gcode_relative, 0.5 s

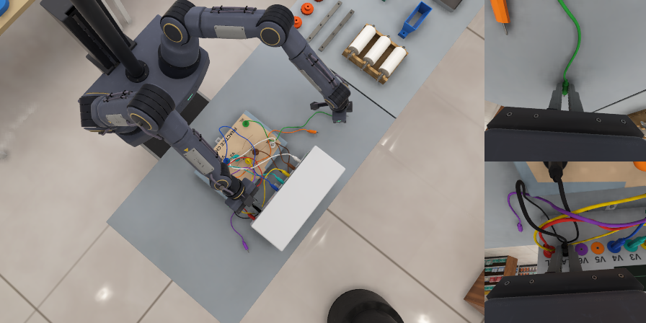R 644 -115 970, 69 0 -72, 0 100 0, 11. L 678 390 877, 28 20 -94, -57 82 0, 11. Base. Camera 618 -150 2131, -10 11 -99, 78 63 -1

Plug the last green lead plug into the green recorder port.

T1 G91 G1 X-12.2 Y0.0 Z0.0 A0.0 B0.0 C0.0 S0.0
T2 G91 G1 X0.9 Y0.0 Z-0.6 A0.0 B0.1 C0.0 S0.0
M100 (base) 0.7 -0.1 0.0
